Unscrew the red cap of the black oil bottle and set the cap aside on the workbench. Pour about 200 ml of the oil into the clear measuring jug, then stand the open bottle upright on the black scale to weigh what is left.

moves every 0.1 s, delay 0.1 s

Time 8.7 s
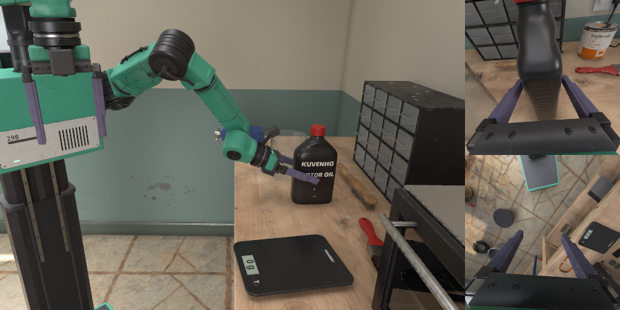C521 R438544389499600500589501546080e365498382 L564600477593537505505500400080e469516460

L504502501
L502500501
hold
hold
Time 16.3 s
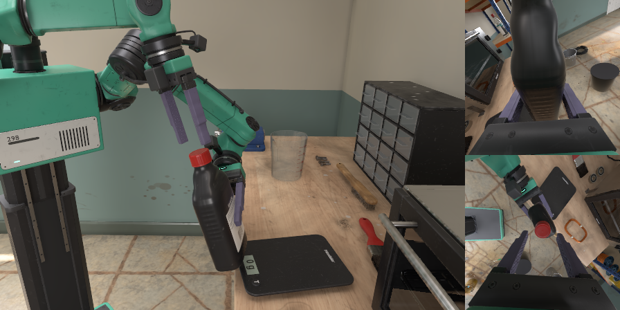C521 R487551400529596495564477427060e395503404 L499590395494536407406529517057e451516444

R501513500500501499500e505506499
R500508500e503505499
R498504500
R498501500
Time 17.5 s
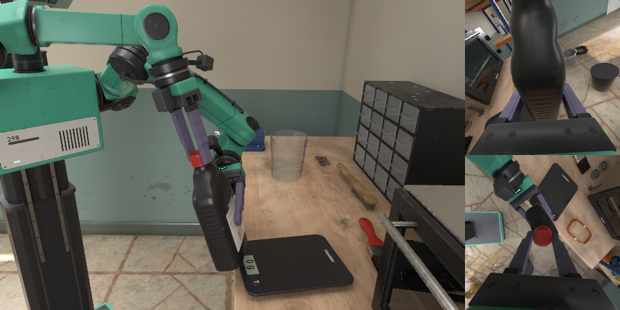C521 R489558400529596495562478425039e397505404 L499590395494536407406529517057e451516444

R497499501494483500490
R496499501491469501500
R497498500487457502500
R497498500485451502500e504506495
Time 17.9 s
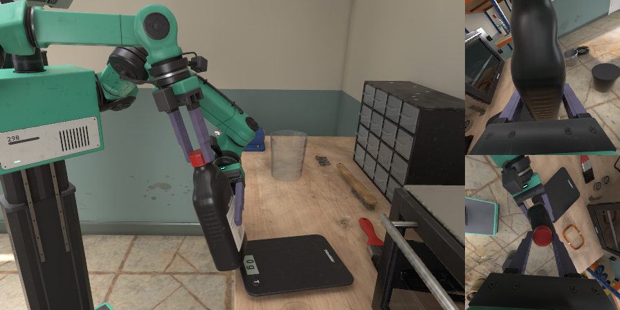C521 R489558400529596495579473445039e397505402 L499590395495536407406530516057e451516444

R497499501485449502500
R497499501484449503500
R497498501484449503500e503508496
R496498501485449502500
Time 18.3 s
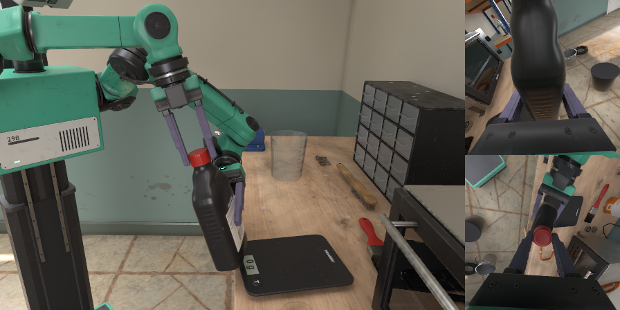C521 R489558400529596495594473522039e397508399 L498590395494536407406530517057e451516444

R496498501485449502500
R496498500484449503500e503507497
R496498500484449503500e503505499
R496498501485449503500e503506498
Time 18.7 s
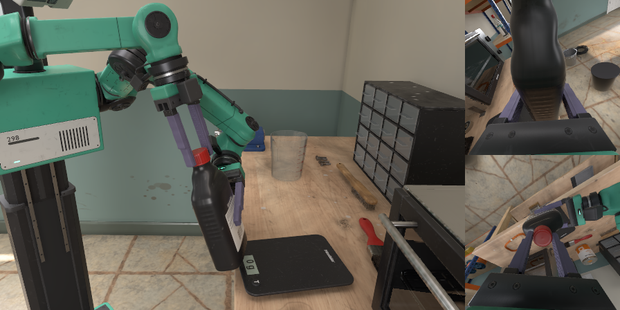C521 R489557400529595495550489586039e397510397 L498590395494536407406530518057e451516444

R496498501485450503500e503507497
R496498500484450503500e503507497
R496498500484449503500e503507498 L499497501
R496498500485449503500e502506498
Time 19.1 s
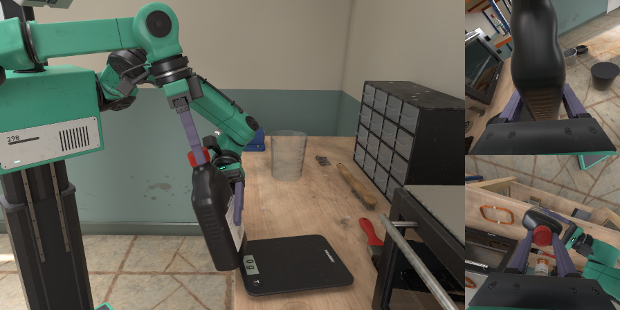C521 R489557400529596495474513596039e398512395 L498589395494536407406530518057e451515444

R496498500485449503500e502506499
R496498500484449502500e502505498
R496498500484449502500e502505499
R496498500484450503500e502505500
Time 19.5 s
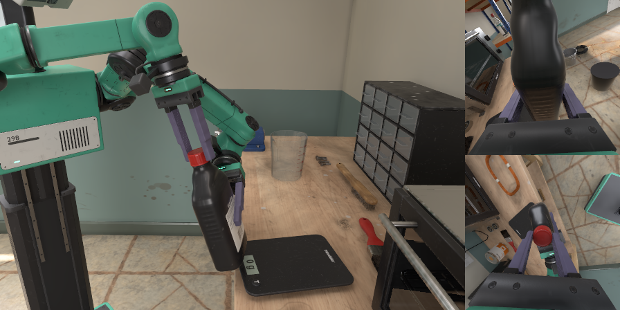C521 R489557400529596496415528544039e398514393 L498590394494537407406530518057e451515444

R496498500484450503500e503505500
R497498500484449502500e503505499
R497498500484449502500
R496498500484449502500
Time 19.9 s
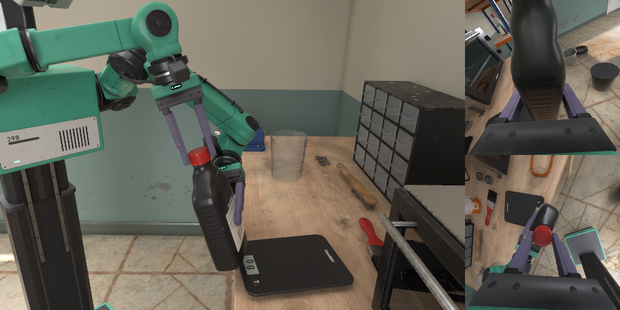C521 R489557400529596495410526465039e399516393 L499589395494536407406529517057e451516444

R496497500484449502500e503503500
R497497500486457502500e502501502
R497498500490469501500
R497499501495482501500
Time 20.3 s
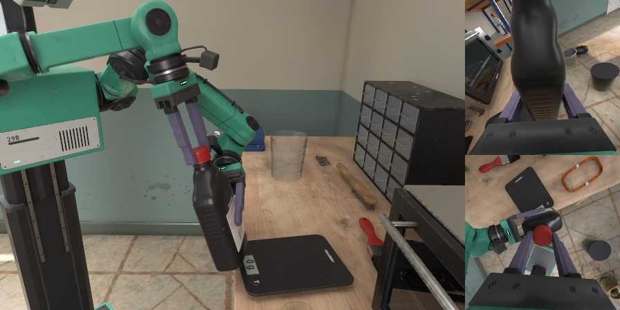C521 R489557400529596495458508410039e399517392 L499590395494536407406529517057e451516444

R497499500498493500500
hold
R497499501500500500500
hold
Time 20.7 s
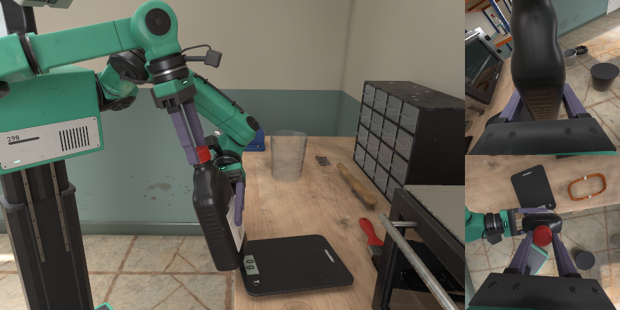C521 R489557400529596495474503404039e399517392 L499590395494536407406529517057e451516444

hold
hold
hold
R497497500
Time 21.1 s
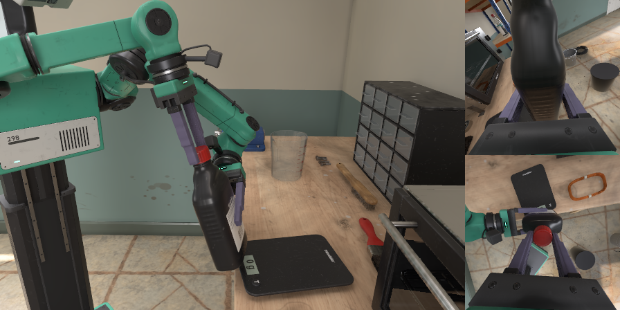C521 R489557400529596495474503404039e399517392 L499590395494536407406529517057e451516444

R496495500
R496494501
R496494501
R496496501
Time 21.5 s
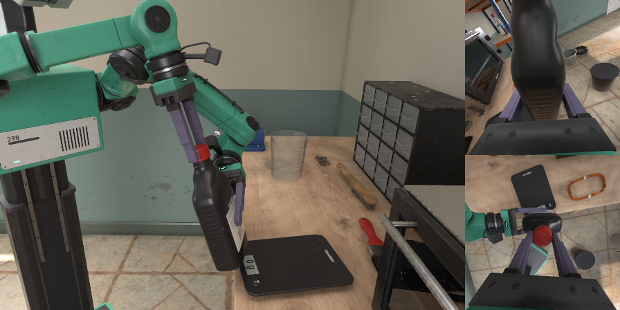C521 R488555400529596495474503404039e399517392 L499590395494536407406529517057e451516444

hold
hold
R496495500
R495491501
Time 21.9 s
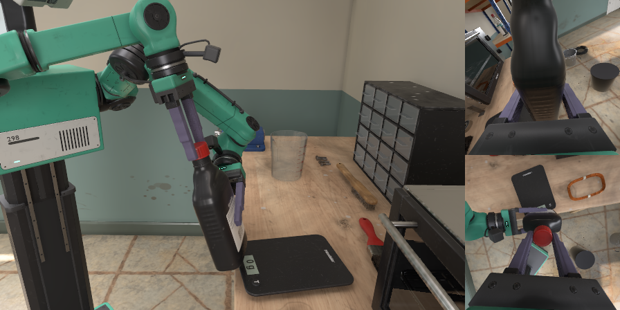C521 R488555400529596495473503404039e399517392 L499590395494536407406529517057e451516444

R494487501
R492484502 L498496502
R492484502 L499496506500498501500
R493485501500499499500 L499496513501496502500
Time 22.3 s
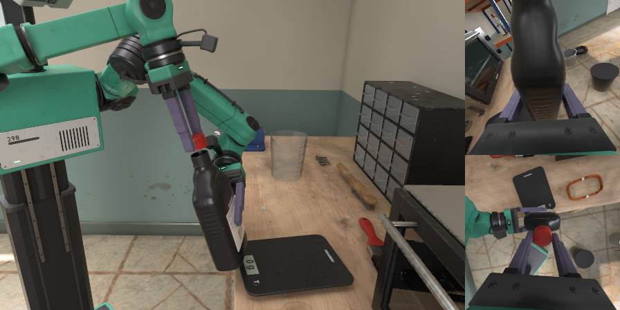C521 R487550400529596495473503404039e398515393 L499589395494536407406529517057e451516444

R495490501 L501494524502493503500
R496495502500499498500 L503493534503490504500
R499503506500497497500e496500495 L504492543505488505500
R503511510500495496500 L505492548505486507500
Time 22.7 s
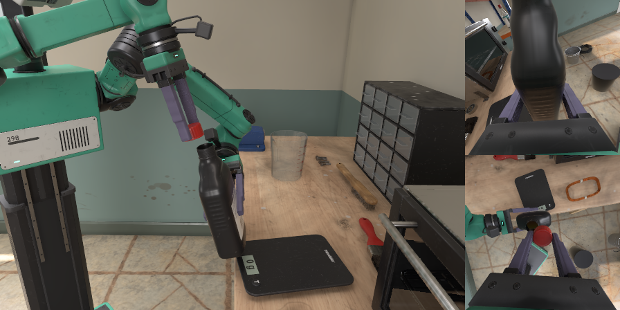C521 R486546401531595495475503403039e397513392 L500588405503539408403524508057e450512446

R507521514500494493500 L505492550505486507500
R511531518500492491500 L505493551505486507500
R514537521500490490500 L505493551506485507500
R515539524500490489500e501519489 L505493551506485507500e501489511
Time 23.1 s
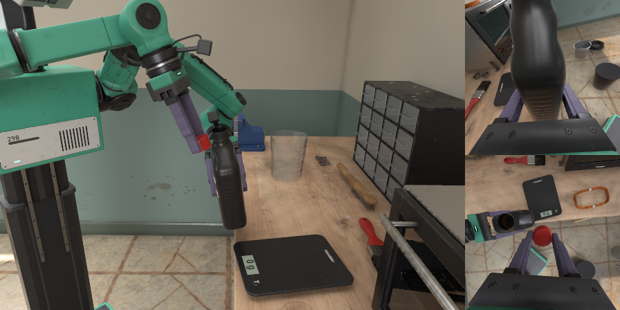C521 R490555407539592498485505401039e396517387 L503586427517548414402514488057e450506450

R514539524500490488500e502519491 L505492551506485506500e502491511
R513539525500489489500e504522493 L505492552506485506500e503493510
R514540525500489489500e506524497 L505492552506485507500e505494510
R515540525500490488500 L505493552505485507500e507496510
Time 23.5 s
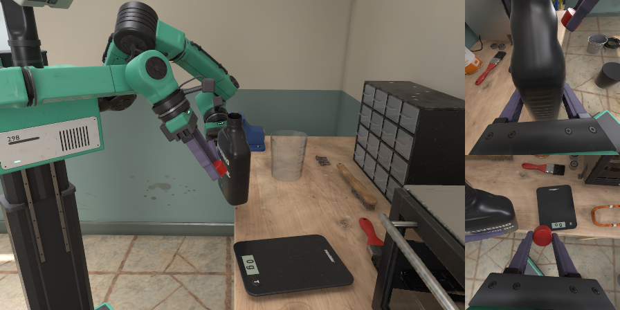C521 R497573417553585505501505400039e397526384 L507584449530558425406506467057e450502454

R514540525500490488500 L505493552505485506500e508498510
R513540525500490489500 L504493552506485506500e508498509
R513538524500490489500 L505494553507485507500e510500510
R513537522500490490508 L506496553506485507500e513502511
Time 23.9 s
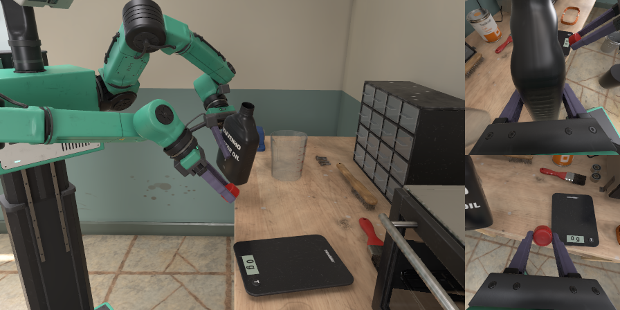C521 R505592428564575513517503402039e400537385 L510581472539568438416499446057e454500459

R512534517500493492500 L507498553506484507500e515504512
R510530512500496494500 L507499553507484506500e516505512
R508526507500498496500 L507499553507484506500e517507513
R507521503500499498500 L507499553507484507500e518509514
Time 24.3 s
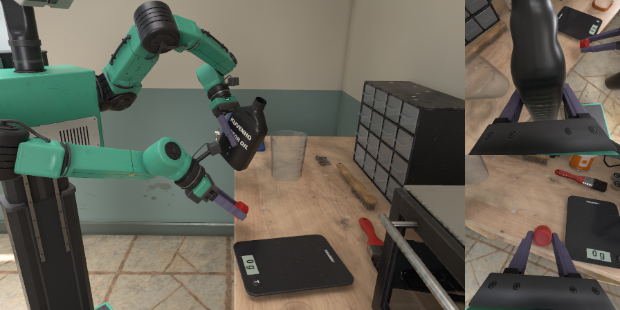C521 R511607436570568521528501404039e403550389 L514582495544578454431496428057e460501464

R506516501 L507499554507485507500e518511515
R505512501 L507499553507485506500e518512517
R504508501 L506499548506486505500e516511515
R503505501 L504497541505488505500e513509514
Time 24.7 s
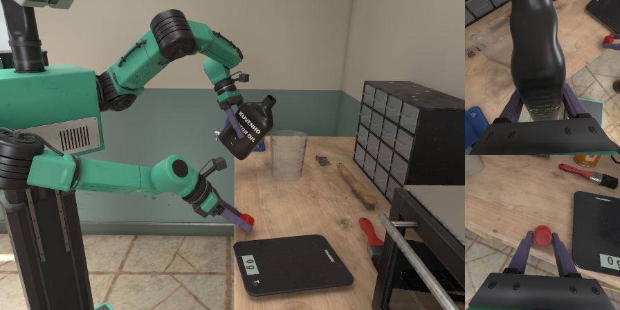C521 R515616438571567522529500404040e406556396 L518583521543587474452497412057e470507473

R502506500 L502497529504491504500
R502506500 L502497517503495501500
R501505500 L500497508503498500500
R500504500
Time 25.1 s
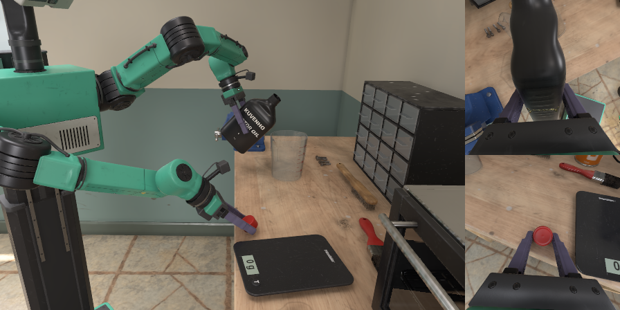C521 R516618438571566522529500404040e407557398 L520583531541590482462499407057e472509476

hold
R498502499500500500515 L498496500
hold
hold
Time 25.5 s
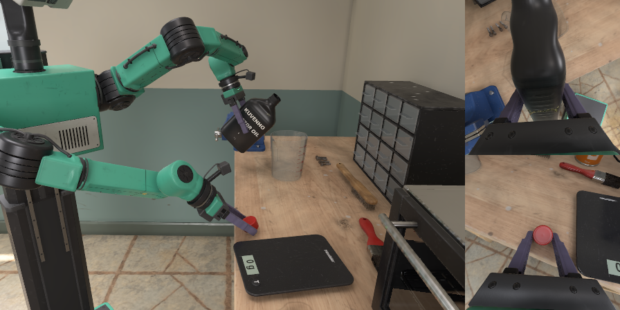C521 R517618438572566522529500404039e407558399 L520583532541590484463500407057e473509476

hold
hold
R498499495
R495496494
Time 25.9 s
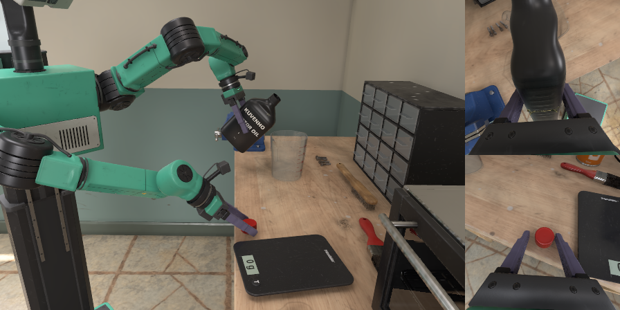C521 R516618439571566522530500404054e407558398 L520583532541590484463500407057e473509476

R489490494
R484482496
R480477495
R477475493500500500526
